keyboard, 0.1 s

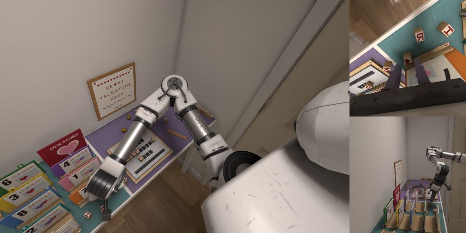R -155 724 235, -12 96 26, -89 1 -46, 32. Base. Camera 780, 10 75 65, 99 -14 0

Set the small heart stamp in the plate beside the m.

-
